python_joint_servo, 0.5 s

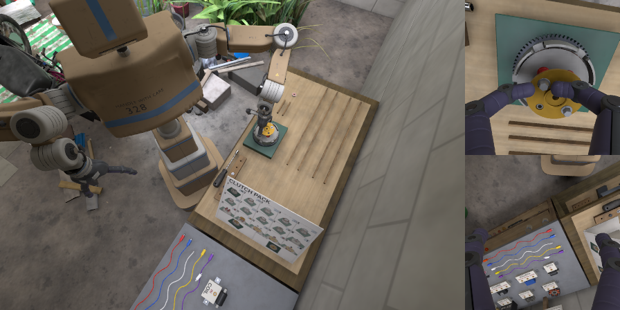R joints 143 27 -112 106 -83 46 72, 340 -228 1274, 0 0 -100, 0 100 0, 126, tips 0 -74 146, 0 74 147. L joints 87 68 -109 118 -72 -11 89, 284 403 955, 0 0 -100, -65 76 0, 16, tips 0 17 130, 0 -16 130. Torso joints 631. Base. Camera 715 34 1961, -35 16 -92, 49 87 -4
right.servo_j([2.499, 0.472, -1.949, 1.842, -1.456, 0.797, 1.257])
right.gripper.move(0.126)
right.move_thumb(0.000, -0.074, 0.146)
right.move_index(0.000, 0.074, 0.147)
left.servo_j([1.527, 1.183, -1.900, 2.059, -1.248, -0.191, 1.551])
left.gripper.move(0.016)
left.move_thumb(0.000, 0.017, 0.130)
left.move_index(0.000, -0.016, 0.130)
torso.move(0.631)
base.move(0.000, 0.000, 0.000)

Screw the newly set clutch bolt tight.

right.servo_j([2.498, 0.473, -1.949, 1.843, -1.454, 0.795, 1.259])
left.servo_j([1.483, 1.184, -1.844, 2.044, -1.266, -0.190, 2.283])
